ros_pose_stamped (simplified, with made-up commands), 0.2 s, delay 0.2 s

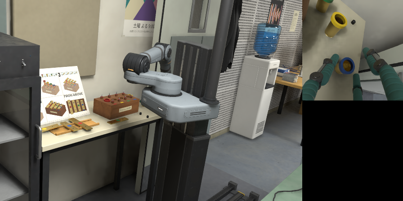R -199 -563 59, -7 -80 -60, -5 -59 80, 62. Base. Camera 944 1162 690, -54 -79 -30, -84 53 12
pose: {position: {x: -0.1989, y: -0.5626, z: 0.0589}, orientation: {x: 0.893, y: -0.038, z: -0.019, w: 0.449}}
gripper: {position: 0.0620}
base: {forward: 0.0000, left: 0.0000, turn_left: 0.000}

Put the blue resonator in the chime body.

pose: {position: {x: -0.1990, y: -0.5658, z: 0.0551}, orientation: {x: 0.892, y: -0.039, z: -0.021, w: 0.449}}
gripper: {position: 0.0430}
base: {forward: 0.0001, left: 0.0000, turn_left: 0.000}
